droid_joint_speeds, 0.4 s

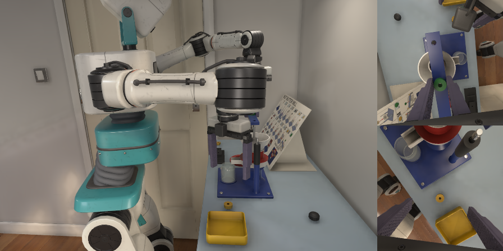R joints 91 38 -99 122 -94 83 -132, 356 -120 138, 1 0 -100, 61 -79 0, 121. L joints 111 14 -100 82 110 -88 -37, 479 32 277, 0 0 -100, -98 21 0, 28. Torso joints 368. Base. Camera 186 -839 495, 6 96 -27, 99 -8 -6

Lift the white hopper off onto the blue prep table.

[0.39, -0.32, 0.27, -0.46, 0.54, 0.28, -0.02, 0.00, -0.01, 0.65, -0.11, 0.63, -0.14, 0.10, -0.04, 1.00, -0.004, 0.000, 0.000, 0.000]
